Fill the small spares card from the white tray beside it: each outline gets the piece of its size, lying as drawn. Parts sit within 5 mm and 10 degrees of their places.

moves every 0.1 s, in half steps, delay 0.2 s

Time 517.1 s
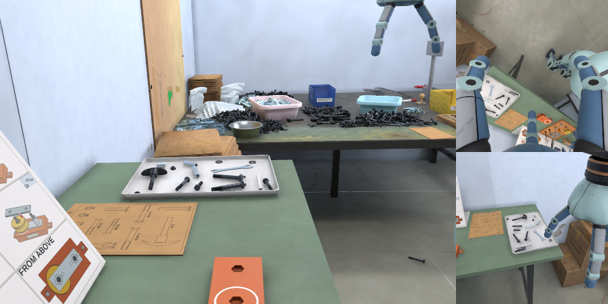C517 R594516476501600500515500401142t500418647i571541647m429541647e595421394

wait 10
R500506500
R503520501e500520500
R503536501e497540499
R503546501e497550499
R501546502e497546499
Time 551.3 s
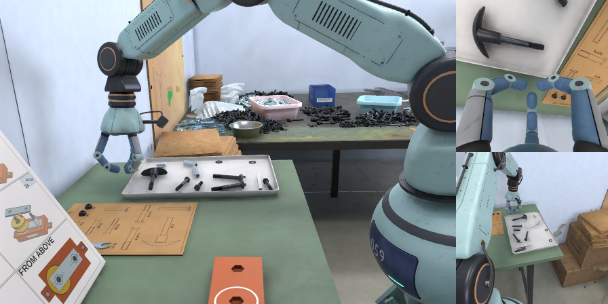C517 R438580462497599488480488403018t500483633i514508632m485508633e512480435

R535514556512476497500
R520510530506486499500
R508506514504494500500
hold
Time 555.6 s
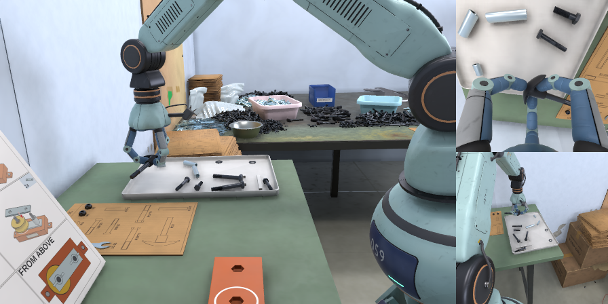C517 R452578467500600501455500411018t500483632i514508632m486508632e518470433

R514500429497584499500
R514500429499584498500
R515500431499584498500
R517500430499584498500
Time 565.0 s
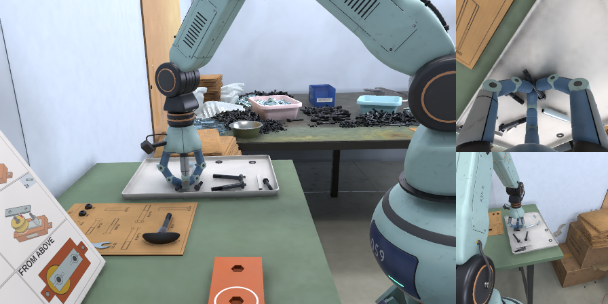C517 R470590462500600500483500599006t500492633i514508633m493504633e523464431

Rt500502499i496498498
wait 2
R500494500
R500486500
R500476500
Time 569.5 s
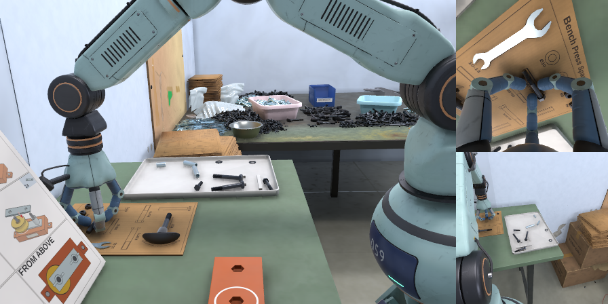C517 R433590417500600500455500589022t500481633i516509632m483510633e507481411

R501470502500498500500
R506468510500494500500
R516470523500486500500
R530474547500472500500
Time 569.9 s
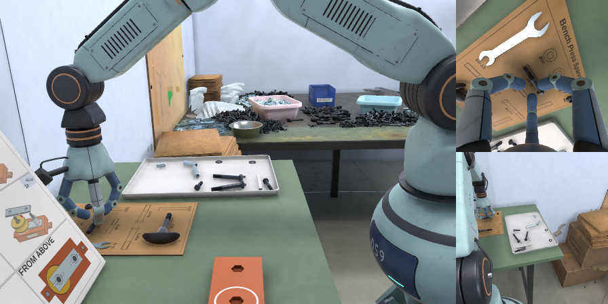C517 R433586417500600500455500589022t500481633i516509632m483510633e508478411

R546480570500460500500
R555488586500450500500
R560496593500446500500
R561500594502444499500
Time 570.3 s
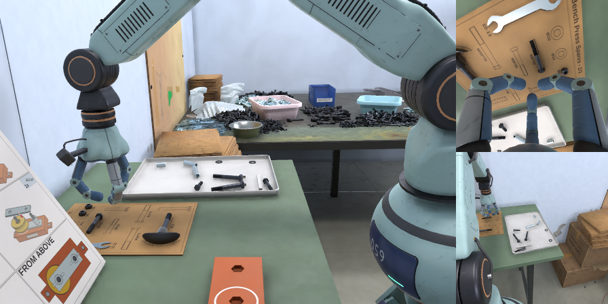C517 R439580427499600500438500579022t500481633i516509632m483510633e513472415

R561502594502444499500
R560504593500446500500
R561508594500446500500
R561508594502444499500
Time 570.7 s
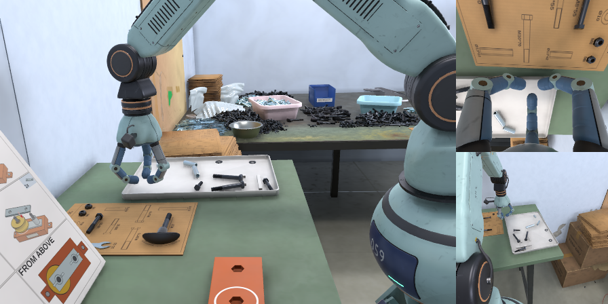C517 R452580447499600500412500547022t500481633i516509632m483510633e519466424

R560510593502444499500
R555510586502448499500
R549508578502454499500
R536506557502466499500
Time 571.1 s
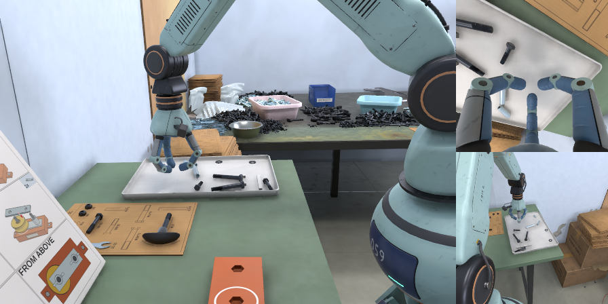C517 R466582468500600499400500507022t500481633i516509632m483510633e524464433

R522506533500480500500
R510504513500490500500
hold
hold
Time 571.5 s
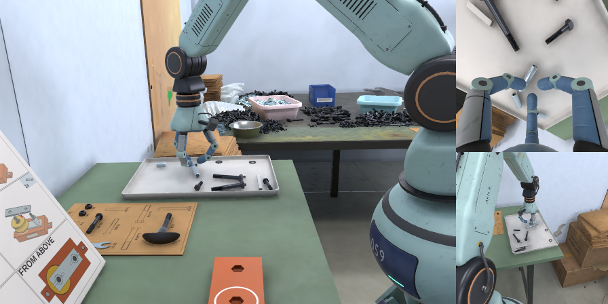C517 R474583481500600499402500480022t500481633i516509632m483510633e526464439

hold
hold
R498512501t500496500i504502500m497502500
R498522501
R498526501t500497500i503502500
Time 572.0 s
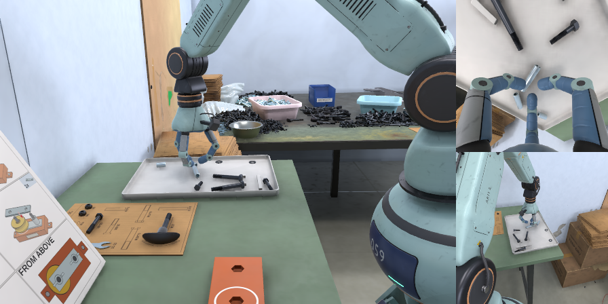C517 R474583481500600500402500479022t500481633i516509632m483510633e526464439

R497522499
R499518498
R500512500
hold
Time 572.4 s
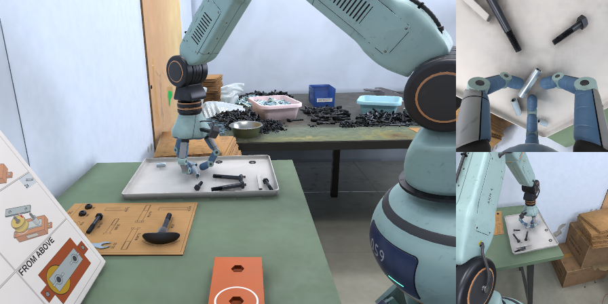C517 R474589481500600500402500479030t500477633i520511633m481512633e524467441

hold
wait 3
Rt500506500i496498500m505497500
hold
Rt500506500i496497500
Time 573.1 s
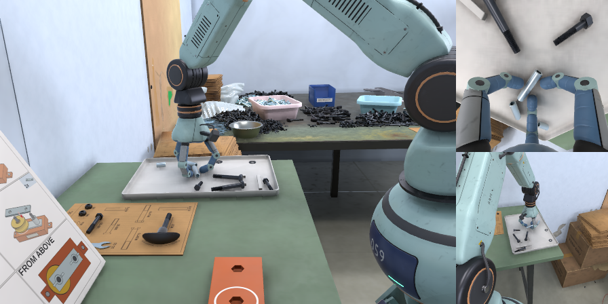C517 R474590481500600500402500479030t500477633i520511633m480512633e524468441

Rt500504500i496497500m505497500
Rt500501500i496497500m505497500
Rt500498500i495497500
Rt500498499i495497499m505496499
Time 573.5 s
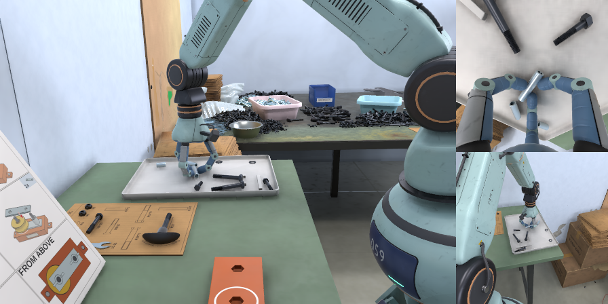C517 R474590481500600500402500479019t500483633i516509633m485509633e524468441

Ri495497499m505496499
Ri495497499m505496499
Ri496497500m505497499
Ri496497500m505497499
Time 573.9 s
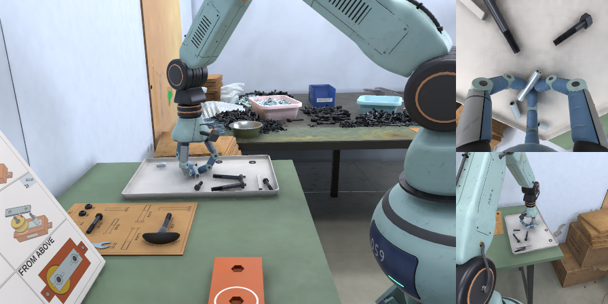C517 R474590481500600500402500479013t500481633i511506633m490506633e524468441

Ri496497500m504497499
Rt500503499i498499498m502498498
Rt500505498i496498496m504497496
Rt500506497i496497495m505497495
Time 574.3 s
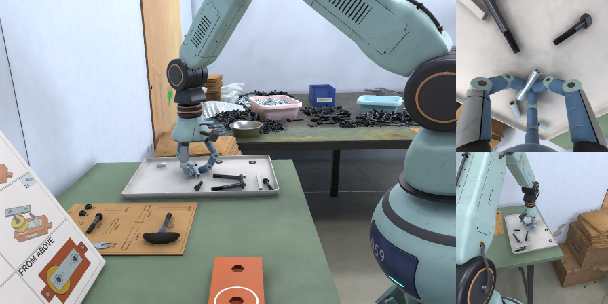C517 R474590481500600500402500479009t500480633i507504634m494504634e524468441

hold
Ri496497497
hold
hold
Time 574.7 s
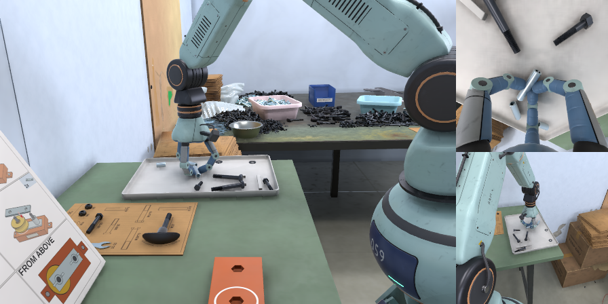C517 R474590481500600500402500479008t500481633i507505632m494505633e524468441

R500494500
R500486500
R500476500
R499470498
R498470489502492499500
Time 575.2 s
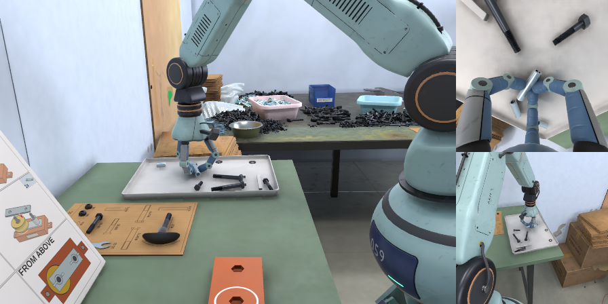C517 R474589481500600500402500479008t500481633i507505632m494505633e524467441

R496472474500480500500
R492478444500458500500
R488482417500438500500
R486490399500428500500
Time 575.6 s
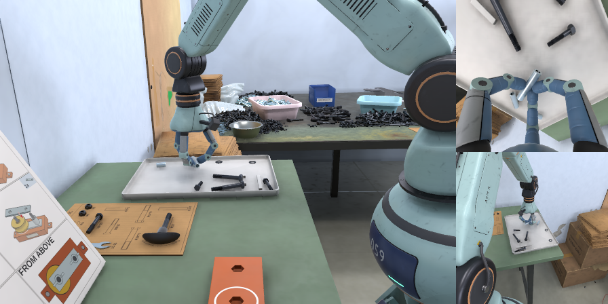C517 R474582479500600500404500472008t500481633i507505632m494505633e527463438

R486496394500422500500
R487502392500420500500
R488508393498420501500
R486512399497424499500
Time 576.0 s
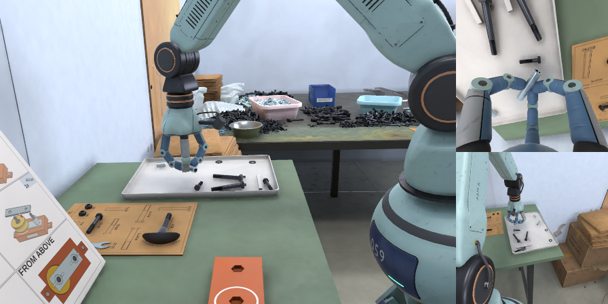C517 R471580458500600501431500428008t500481633i507505632m494505633e528458427

R487514408499432498500
R491518433500452500500
R496522463498472501500
R498524485498488501500
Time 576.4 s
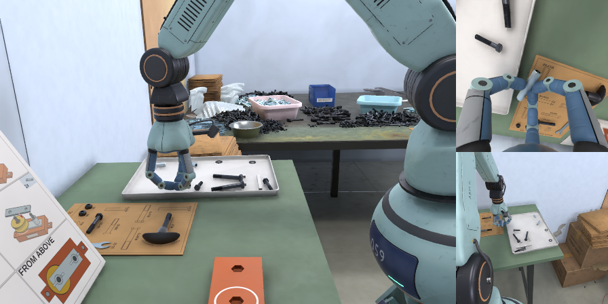C517 R468582436500600501481501402008t500481633i507505632m494505633e527457418

R500526496
R500522500
R498516501
R500510500
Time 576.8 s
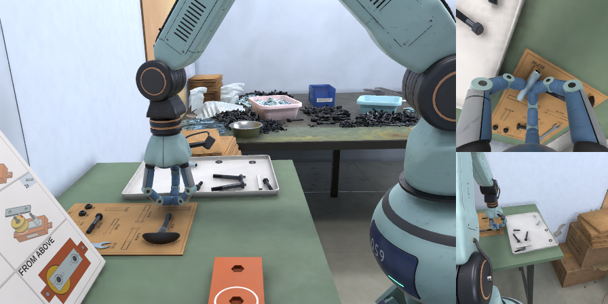C517 R467587431500600500494500400008t500481633i507505632m494505633e524460416

R500506500
hold
hold
hold
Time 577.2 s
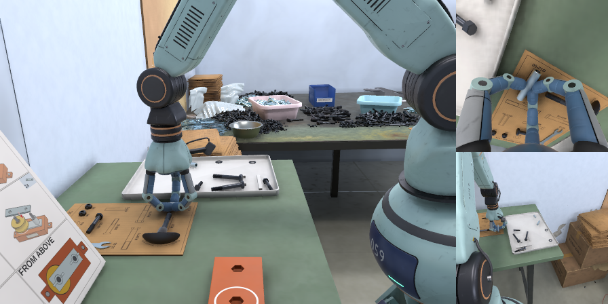C517 R467590431500600500494500400008t500481633i507505632m494505633e523461416

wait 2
Rt500504498i497498497m502497497
Rt500501499i504501499m496501499
Rt500497500i510505500m489505500
Rt500496500i513506500m487506500
Rt500496500i512506501m487506500
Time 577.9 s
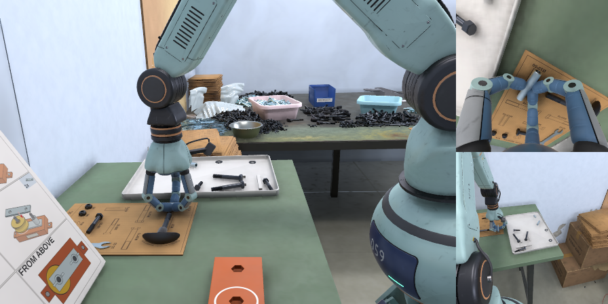C517 R467590431500600500494500400009t500481633i507506632m493505632e523461416

Rt500498500i506503501m493503500
Rm498501501
hold
hold
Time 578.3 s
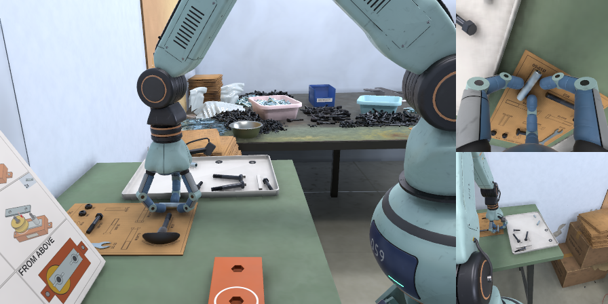C517 R467590431500600500494500400031t500477633i520512632m480511632e523461416

hold
R500494500i499500500
R500486500
R500478500
R503472501500498500500
R509470507500496500500
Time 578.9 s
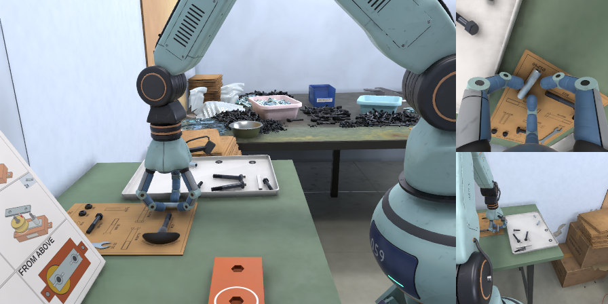C517 R467589431500600500494500400030t500477633i520512633m480511633e523460416

R521470516497494499500m500500499
R544476535495490499500
R565484550493484500500
R575494560491480501500
